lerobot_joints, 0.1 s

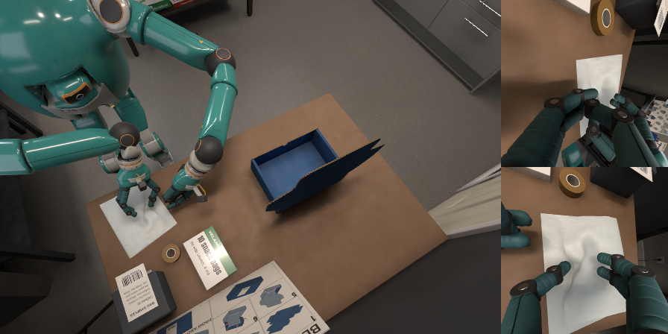R joints 119 19 -92 84 -115 92 -9, 551 48 38, 50 -30 -81, 11 -91 40, 38, tips 0 -29 145, 12 27 147, -12 26 147. L joints 77 61 -47 85 -71 65 -55, 584 134 46, 7 -68 -73, 7 -72 69, 0, tips 0 -5 139, 12 11 141, -12 11 141. Torso joints 398. Base. Camera 881 235 808, -35 20 -92, 47 88 1
{"right_j1.pos": 118.5, "right_j2.pos": 18.6, "right_j3.pos": -91.9, "right_j4.pos": 83.6, "right_j5.pos": -115.4, "right_j6.pos": 92.4, "right_j7.pos": -9.3, "right_grip.pos": 30, "right_thumb_x.pos": 0.0, "right_thumb_y.pos": -29.0, "right_thumb_z.pos": 145.3, "right_index_x.pos": 11.5, "right_index_y.pos": 26.5, "right_index_z.pos": 146.5, "right_middle_x.pos": -11.5, "right_middle_y.pos": 26.1, "right_middle_z.pos": 146.6, "left_j1.pos": 76.7, "left_j2.pos": 61.0, "left_j3.pos": -46.6, "left_j4.pos": 84.7, "left_j5.pos": -70.9, "left_j6.pos": 64.5, "left_j7.pos": -54.7, "left_grip.pos": 0, "left_thumb_x.pos": 0.0, "left_thumb_y.pos": -5.1, "left_thumb_z.pos": 138.8, "left_index_x.pos": 11.5, "left_index_y.pos": 10.6, "left_index_z.pos": 140.7, "left_middle_x.pos": -11.5, "left_middle_y.pos": 10.6, "left_middle_z.pos": 140.7, "t1.pos": 398.1, "forward.pos": 0.0, "left.pos": 0.0, "turn_left.pos": 0.0}

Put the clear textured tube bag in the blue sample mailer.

{"right_j1.pos": 118.2, "right_j2.pos": 18.1, "right_j3.pos": -92.1, "right_j4.pos": 83.1, "right_j5.pos": -115.6, "right_j6.pos": 92.1, "right_j7.pos": -9.2, "right_grip.pos": 35, "right_thumb_x.pos": 0.0, "right_thumb_y.pos": -31.2, "right_thumb_z.pos": 145.1, "right_index_x.pos": 11.5, "right_index_y.pos": 30.1, "right_index_z.pos": 146.6, "right_middle_x.pos": -11.5, "right_middle_y.pos": 30.1, "right_middle_z.pos": 146.5, "left_j1.pos": 76.5, "left_j2.pos": 63.0, "left_j3.pos": -46.9, "left_j4.pos": 85.1, "left_j5.pos": -68.9, "left_j6.pos": 65.0, "left_j7.pos": -55.9, "left_grip.pos": 0, "left_thumb_x.pos": 0.0, "left_thumb_y.pos": -8.0, "left_thumb_z.pos": 134.9, "left_index_x.pos": 11.5, "left_index_y.pos": 11.0, "left_index_z.pos": 138.2, "left_middle_x.pos": -11.5, "left_middle_y.pos": 10.9, "left_middle_z.pos": 138.3, "t1.pos": 399.1, "forward.pos": 0.0, "left.pos": 0.1, "turn_left.pos": 0.0}
